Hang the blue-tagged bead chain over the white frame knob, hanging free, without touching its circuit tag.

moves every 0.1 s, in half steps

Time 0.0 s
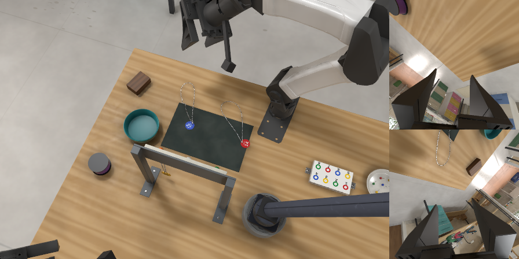C567 R500683386449584520420463453075 L431683252463590520519529406075

hold
R499502498500498497500
R499506496498494491460
R496510493498486483460
R492512491499480477467
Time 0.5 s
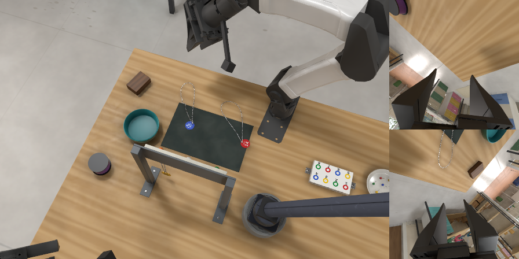C567 R500685385453587517420466451035 L431683252463590520519529406075

R490512488499476474500
R491514487498476473500
R493516485498474470500
R492518488498474470500
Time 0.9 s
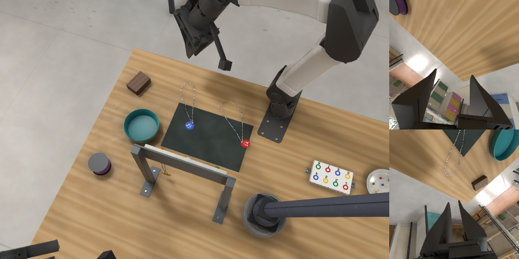C567 R498688382467594509424479439020 L431683252463590520519529406075

R492520488498474470500
R491524489498474470500
R492530488498476470500
R491536489498476473500
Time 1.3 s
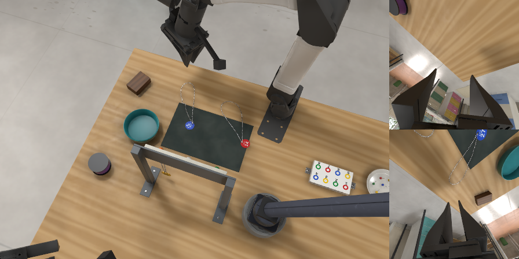C567 R497692380484599503431491428020 L431683252463590520519529406075

R492534488498478476500
R492528491499482480500
R495518494500488487500
hold
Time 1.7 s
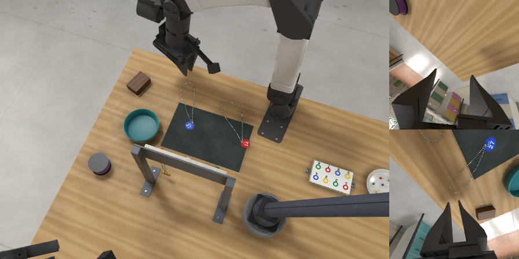C567 R496698377499600499440499420020 L431683252463590520519529406075

hold
R497500503
hold
R501510502502496496500
R507524499501494492500
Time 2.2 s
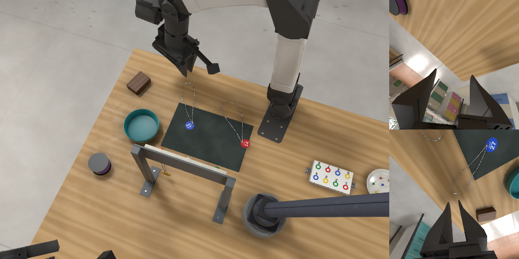C567 R496699377501600500441500419020 L431683252463590520519529406075

R513538500500494487500
R519548497498492483500
R519548497500492484500
R513542497
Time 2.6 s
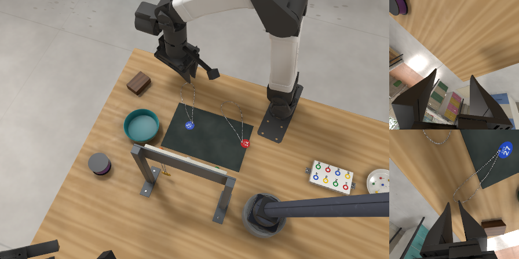C567 R499707377509600499444504417020 L431683252463590520519529406075

R509534498500498494500
R504532499
R502532499500498497500
R502532499
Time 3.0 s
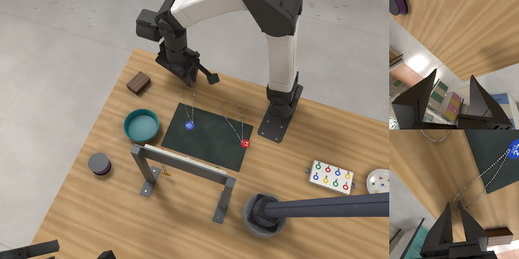C567 R499711377510600499444505417020 L431683252463590520519529406075

R504526499
R504524499
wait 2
R504524499500498497497
hold
R503524497500498497497
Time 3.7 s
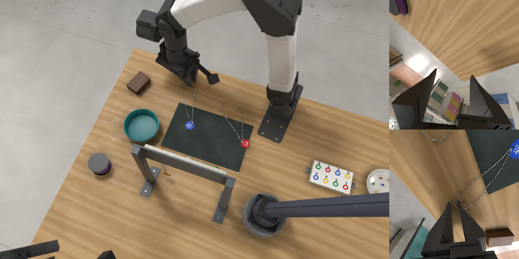C567 R499711377510599499445505417017 L431683252463590520519529406075

hold
R503524497499498498497
hold
R503524497500498497497
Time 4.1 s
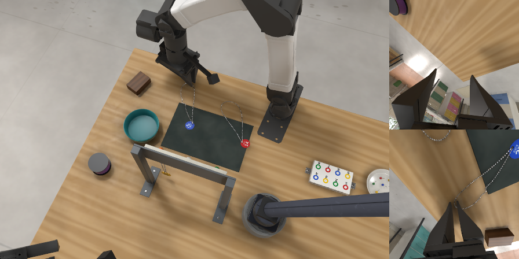C567 R499711377510600499445505417012 L431683252463590520519529406075

hold
R503524497499498498497
hold
R503524497500500497497
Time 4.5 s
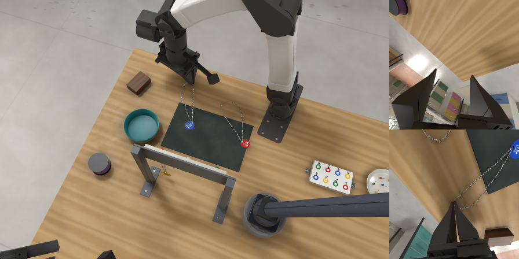C567 R499711377510600499445505417004 L431683252463590520519529406075

hold
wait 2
R503510495499498498500
R503498492
R504484486497498500500
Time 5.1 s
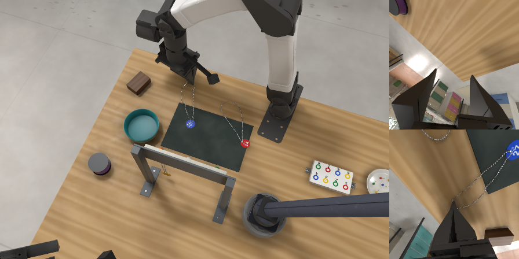C567 R499711377510599499445505417000 L431683252463590520519529406075

R502468477494498502500
R497448469491498508500
R492432460488496510500
R494424450484496512500
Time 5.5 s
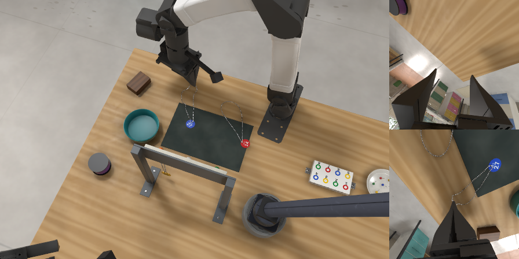C567 R500704371509599493447499415000 L431683252463590520519529406075

R497420442479494513500
R501418431476494512500
R503416424474494512500
R504416419472492514500
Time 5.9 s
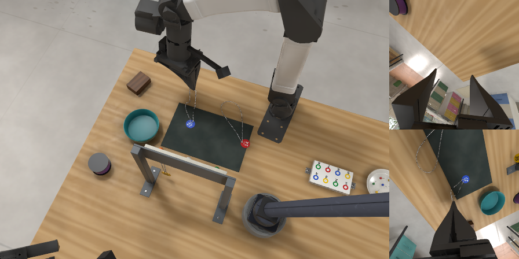C567 R500691361503598481451485414000 L431683252463590520519529406075

R507420420472492514500
R507422417474492512500
R508426414475494511500
R508432414478494511500
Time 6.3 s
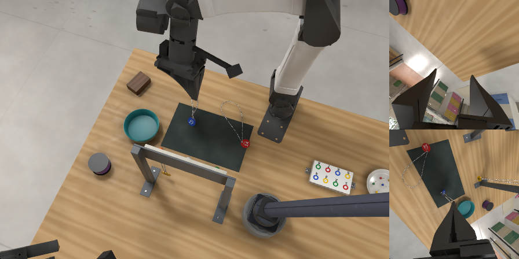C567 R501676343497592462458464417000 L431683252463590520519529406075

R508438411478494511500
R508446411481494511500
R504452412484494512500
R499462416485494510500
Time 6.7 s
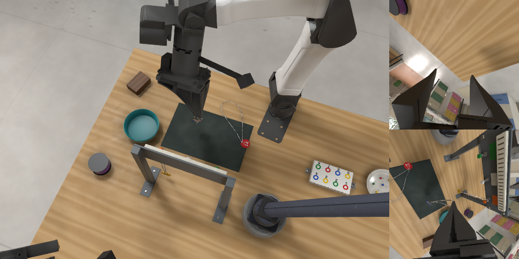C567 R503667327493587451465452420000 L431683252463590520519529406075

R493470424488496510500
R492478436489498509500
R492482448491498508500
R492486460
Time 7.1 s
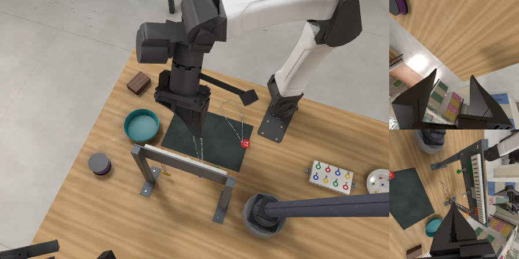C567 R502664315491583445469446422000 L431683252463590520519529406075

R492490470
R491492481
hold
hold
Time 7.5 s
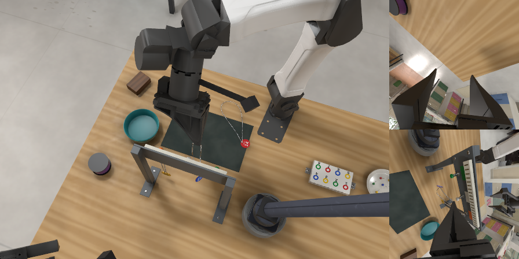C567 R502663312491582444469444423000 L431683252463590520519529406075

hold
hold
hold
hold
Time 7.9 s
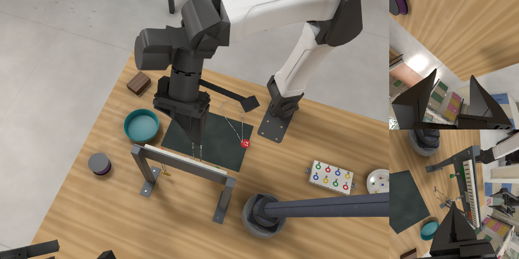C567 R502663312491582444469444423000 L431683252463590520519529406075

hold
hold
hold
hold
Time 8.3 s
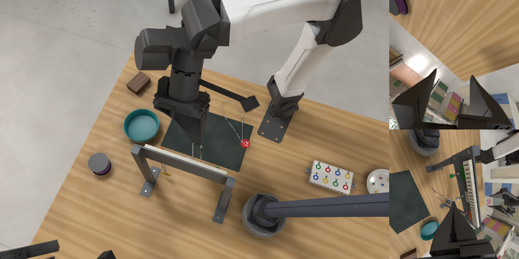C567 R502663312491582444470444423000 L431683252463590520519529406075

hold
hold
hold
hold
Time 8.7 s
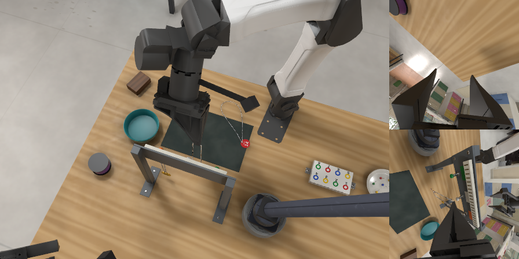C567 R502663312491582444470444423000 L431683252463590520519529406075

hold
hold
hold
hold
